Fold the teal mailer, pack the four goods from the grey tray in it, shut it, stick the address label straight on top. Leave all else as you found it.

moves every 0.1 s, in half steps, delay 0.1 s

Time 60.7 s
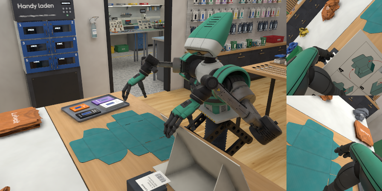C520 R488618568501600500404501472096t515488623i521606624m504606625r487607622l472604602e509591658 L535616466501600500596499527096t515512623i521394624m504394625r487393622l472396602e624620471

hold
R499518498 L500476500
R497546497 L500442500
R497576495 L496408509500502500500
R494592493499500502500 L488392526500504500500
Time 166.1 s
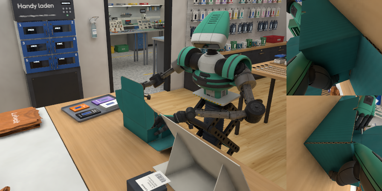C520 R486667598450580467555500416005t512536624i521555624m505556624r487557621l473557610e526638707 L515664546430553452557500418000t512462623i520448625m503448625r487449622l472449610e643632540

R493530498t504518494 L498516492501500498500t501500500i500501500m500501500r500500501l500499500
R495528497i500496499 L496504493t500501500i500499500m500499500r500499500
R495528497 L496492493499500504500t501499500
L498484494t500499500i500499500m500499500r500499499l500499500
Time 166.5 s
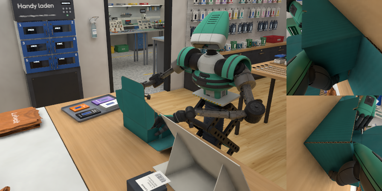C520 R485667598450580467555500417005t513536624i521555624m505556624r487557621l473556610e526638708 L515664546432556453557500418002t512464624i520447625m503447625r487448622l472448610e643631539

R495526497 L500478494
R497522497 L505470495t500505499i500493500m500494499r500493500l501494500
R497516497 L509456494t502513499i500487500m500488499r500487500l500484500
R497514497 L512438499t502517500i500484500m500484500r501481500l500481500
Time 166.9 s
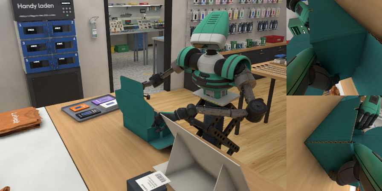C520 R485667598450580466556500417005t514536624i521556624m505556624r487557621l473556610e526638708 L517657545431555453557500418013t513469623i520440625m503441625r487440622l472441610e645629538

R496514499 L514426507t502502501i500498501m501496501r501496500l500494499
R490514509 L513422511504500499500t501501501i500498501m501496501r500497500l501496499
R484514519 L513428511513502495500t501502500i500495500m500495500r500496500l500494500
R474514534 L524440488531506486500l500493500
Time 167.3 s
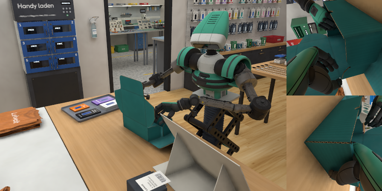C520 R484667599450579465557499418005t514538624i521558625m505558625r487557621l473556610e526637709 L520641546431557455557503418028t515476624i521432626m504432626r487431622l472429609e647623535

R468514543t502515495i499492497m500495498r501498499l500499499 L537456461548508477500m500496500
R464516551 L549484434559510472500
R464516553 L554514420563510471500
R470516543 L552540412565512473500
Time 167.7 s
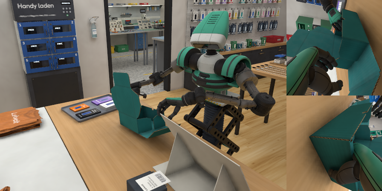C520 R479667606450579464557499418005t515538624i521559625m505557625r488555621l473555609e526636713 L528637539439577479554520418036t515479624i521428625m504428625r488427622l472425609e649618533

R478516533 L546554416565510473500
R486520518t500514495m500497499 L533572436563510473500
R492526510 L516584459557510473500
R495532505 L501580487537508482500
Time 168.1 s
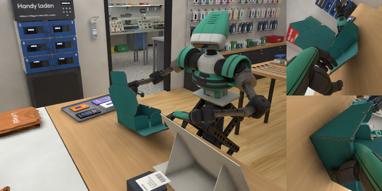C520 R475667611450579464557498418005t515538624i521559625m505557625r488555620l473555609e527635717 L538650525456587524554546430036t515479624i521428625m504428626r488427622l472425609e640623535

R495536505 L491560504
Rt502515494i500492498 L490536509503500495500
L493516504
Li501500500
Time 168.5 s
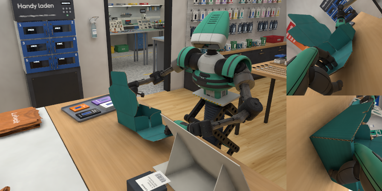C520 R475667611450579465556498417005t514539624i521559625m505557625r488555620l473555609e527635717 L537658526460586531555549433036t515479624i521428625m504428626r488427622l472425609e636626537

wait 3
Lm500500499
L494502502
L495500503
Li499500500
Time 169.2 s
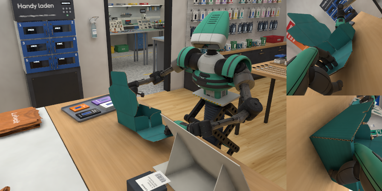C520 R475667611450579465556499417005t514539624i521560625m505557625r488555620l473555609e527635717 L537658526460587530555549433036t515479624i521428625m504428625r488427622l472425609e636626537

Lm500500501
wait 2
R497528505502500499500
R497524503
R497518503503498497500
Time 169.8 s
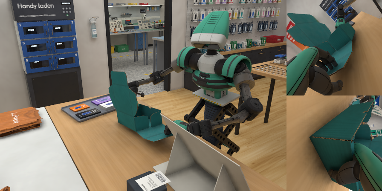C520 R475667611450580466556499417005t514539624i521560625m504557625r488555620l473555609e526635717 L537658526460587530555549433036t515479624i520427625m504428626r488427622l472425609e636626537

R497514503503498497500
R496512501503498495500
R499510502503498495500
R499508502
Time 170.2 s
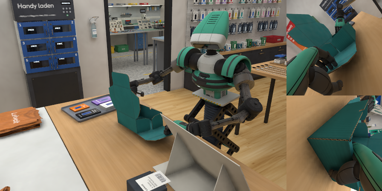C520 R475667611452581467556499417005t514538624i521559625m505557625r488556621l473555609e526634716 L537658527460587530555549433036t515479624i520427625m504428626r488427622l472425609e636626537

R499506502t502511496i500495498m500497499
R501504502t501504499i500498500m500499500
R501500502t500499500i500501500m500501500r500500499
R500490500i500502500r500501500l500502500
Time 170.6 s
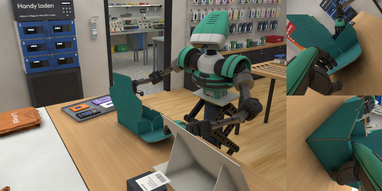C520 R475667611453582467556499417006t514537624i521559625m504558625r488556621l473555609e526634716 L536658526460587530555549433036t515479624i520427625m504428626r488427622l472425609e636626537

R502478499t500502500i500501500m500500499r500499500l501500500
R504460499t501502499i500501500m500501500r500499500l500500499
R505446503t501499499i500504500m500504500r500503500l500503500
R503426505t501491499i500510500m500510501r500509500l499514500
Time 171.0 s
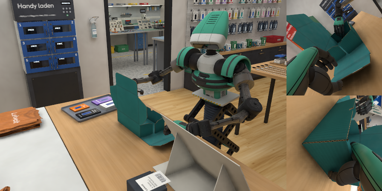C520 R475663611453582467557499418010t514534625i521560625m505558624r488558621l473557609e525633716 L536658526460587530555549433036t515479624i520427625m504428626r488427622l472425609e636626537

R505414505t501497499i500503500m500503500r500505500l498509500
R510420499t500493500i500505500m500505500r500507500l500509500
R514432490501502496500t500491500i500508500m500509500r500510500l500509500
R526452464510512481500t500486500i500514500m500515500r500515500l501511500
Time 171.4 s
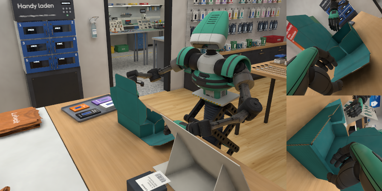C520 R477647612453582467557499418022t515529624i521566625m504565625r488565621l472569609e522629716 L536658526460587530555549433036t515479624i520427625m504428626r488427622l472425609e636626537

R536474441517522462500i500510500l500509500
R541504427521528453500t500494501l500506500
R534530431522530451500
R522556449522530451500e495498425
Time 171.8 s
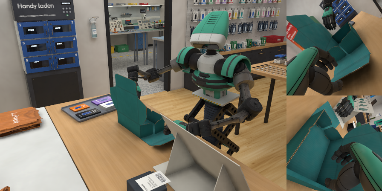C520 R484643601472594483543496410050t515515624i521579625m504580625r488579621l473581609e517626698 L536658526460587530555549433036t515479624i520427625m504428626r488427622l472425609e636626537

R508574469521528453500
R500584485516520465500
R498586492509512479500
R497576497504506491500
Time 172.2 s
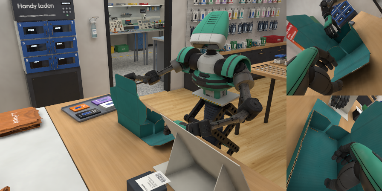C520 R487658595499600499527499404050t515515625i521579625m504580625r488580621l473582609e518628689 L536658526460587530555549433036t515479624i520427625m504428626r488427622l472425609e636626537

R498562499
R499546498
R500538500
R500532500
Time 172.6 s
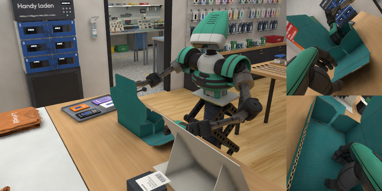C520 R487670595501600500525499403050t515515625i521579625m504580625r488580621l473582609e520631688 L536658526460587530555549433036t515479624i520427625m504428626r488427622l472425609e636626537

R501534502
hold
R499534504t501501500 L496504499500500500500
hold
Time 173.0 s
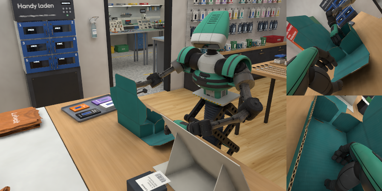C520 R487670595500600500524500403051t514513624i521579625m504580625r488580621l473582609e520631688 L537658527460587530555549433036t515479624i520427625m504428626r488427622l472425609e636626537

R499534504
L495500497
Rm499499501
Rt501502501
Ri500500501 L496512499502500501500t500496501i501505500m500505500r500505500l500505500
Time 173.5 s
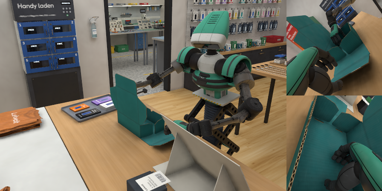C520 R487670595500600500525500403051t514513624i521579625m504579625r488580621l473582609e520631688 L537658527460587530555549433036t515479624i520427625m504428626r488427622l472425609e636626537

Rt502503501 L494530502508500506500
L488540511508498508500t500491500i500506500m500506500r500506500l500505500
Rt502503500 L479534522505498503500t500494500i500505500m500506500r500506500l500505500
L477520523499500498500t500495500i500505500m500506500r500506500l500505500
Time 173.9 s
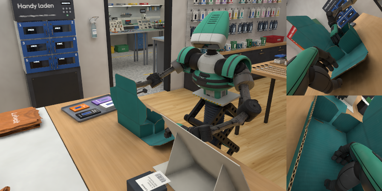C520 R487670595500600499525499403051t514513624i521579626m504579626r488580621l473582609e520631688 L536663528456583533553554435024t515473625i521433625m504434626r488433622l472431609e635629538

Rt502504500i500501500 L485510514t500496500i500505500m500506500r500506500l500505500
Lt500495500i500505500m500506500r500506500l500505500
Lt500495500i500505500m500506500r500506500l500505500
L495502497t500495500i500506500m500506500r500506500l500505500
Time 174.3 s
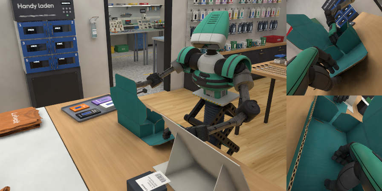C520 R487670595500600499525499403051t515513624i521579626m504579625r488580621l473582609e520631688 L534664531457584533554553435010t515466625i521441626m504443626r488442622l472439609e635630539

Rt502505501i500501500 Lt500494500i500506500m500506500r500506499l500505500
Rm500501500 Lt500494500i500506500m500505500r500505499l500505500
Rt503505501 Lt500498499i500502500m500502499r500505500l500507500
Lt501490496i499504498m500504497r500504500l501506500
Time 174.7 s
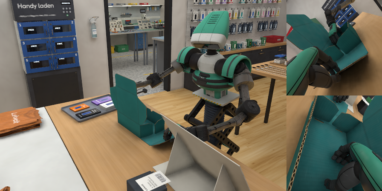C520 R487670595500600500525500403051t515514625i521580626m504580625r488580621l473582609e520631688 L534664531457584533554553434003t515464626i521446626m504446627r487448622l472445609e635630539

Lt502482493i499507496m500506496r500502499
Rt503504500m500499500 Lt502478491i499509495r501504498
Lt502480492i500509496m501506497
L488490509489498488500m501507497r501504498
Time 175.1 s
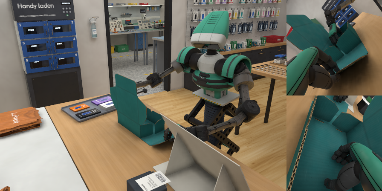C520 R487670595500600500525500403051t515514625i521580625m504580625r488580621l473582609e520631688 L534664531457584533553553434000t515462624i521447625m503446626r487448622l473449609e634630539

Ri500499500 L473464530469494469500
L455444557450492449500i499508497e478432471
L440440578441490441500e434420478
Rt503505500 L431446586439490441500i499505498r501504498l500501499
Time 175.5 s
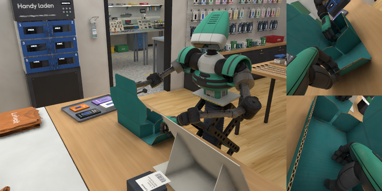C520 R487670595500600500525500403051t515513624i521579625m504579625r488580621l473582609e520631688 L529657538477597510564522427000t515462624i521450624m504448625r487448622l473449610e634624536

L431454584445490446500i499502499m500504498
L435458577453490456500m500502499
Rt503506500i499500500 L443460568465492468500i500499500r500503498
L450464561478494479500t504476492i500504499m501500500r500503499
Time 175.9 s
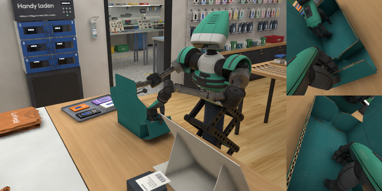C520 R487670595500600500525500403051t515513624i521579625m504579625r488580621l473582609e520631688 L519648552511596473567473431000t514466625i520452623m504450624r488447622l474444610e611610538

L454468555488496487500t505476491
L457476550494496491500m500499500l498506498
L460484546495496495500i500501499m500503498
L482490517505498505500t503487496m500502499r500501499l499503499
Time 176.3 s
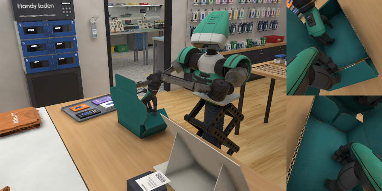C520 R487670595500600500525500403051t515514624i521580625m504580625r488580621l473582609e520631688 L511640563521591463565459436000t513467625i520453623m504450624r487447622l473443610e594602549

L517492469522502521500t500499500i500499500m500500501r500499500l501500500e556516454
Rt503506500i500499500 L547498426538504534500t500501500m500498501l500499500
Ri500498500 L561508408543504538500t500501500i500498500m500497500r500499500l500499500
Rm500499500 L559512410541504537500t500502500m500497500r500498500l500498500
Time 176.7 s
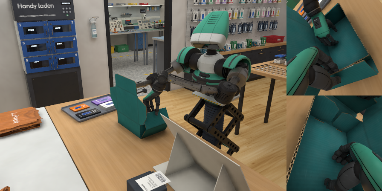C520 R487670595500600500525500403051t515514624i521580625m504579625r488580621l473582609e520631688 L517639554503598481569484429003t513469625i520452623m505448625r487446622l474442610e610608539

Rm500499500 L553512418538504534500t500502500i500497501m500497500r500497500l500497500
L544498431530504527500t501506499i500489501m500490500r500489500l499490499
L531478446521504517500t501509499i500482502m500487500r501490499l498486499
Rt503506501 L531472446522504515500t501512499i500478502m500483501r501487500l499488500
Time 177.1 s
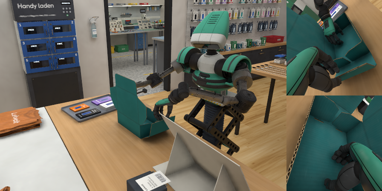C520 R487670595500600500525500403050t515514624i521580625m504579625r488580621l473582609e520631688 L527638541483599502567513427020t514475625i521441624m504439624r487437622l474432610e627614534

L541486434535504522500t501515500i500479502m500482501r500486500l499485500
L554522416545504532500t501514500i500482501m500481501r500482500l500487500e556532500
Ri500498500m500501500 L561560408549506539500e546546509
L549570425540504533500t500504500m500494500r500491500l500495500
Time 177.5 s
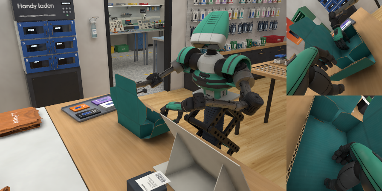C520 R487670595500600500525500403049t515515625i521580625m504578625r488580621l473582609e520631688 L535638530467591524561540431056t515490625i521418626m504418626r488420622l473417610e634617533

L523546461522502519500l499497500
L501516489
hold
hold
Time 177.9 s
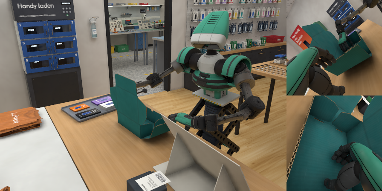C520 R487670595500600500525500403050t515514625i521579625m504579625r488580621l473582609e520631688 L539645523457582537554556437062t515492625i521415626m504415626r488414622l472413610e637623535

hold
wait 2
Rt502506499
L497504497
hold
